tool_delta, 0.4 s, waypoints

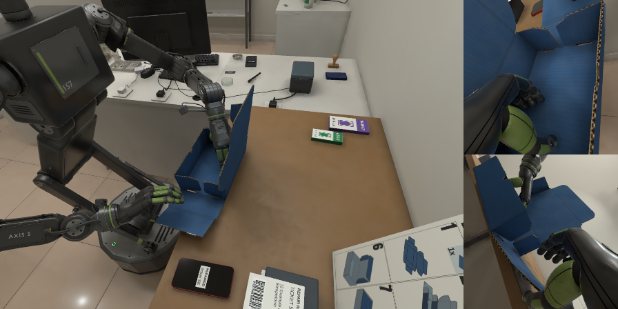R -198 562 340, 77 64 2, 51 -63 59, 61, tips 16 9 124, 21 84 125, 4 84 125, -13 85 121, -27 87 109. L -74 592 560, -3 100 -1, -34 0 94, 55, tips 15 -11 124, 21 -80 125, 4 -81 124, -13 -83 122, -27 -85 109. Base. Camera 609, -4 72 69, 100 6 0

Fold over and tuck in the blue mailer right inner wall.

R491563471500500500499t499501500i500499500m500500500r500500500 L501505515497501500499t500499500i500499500m500499501r500500500l500500500 B500500500
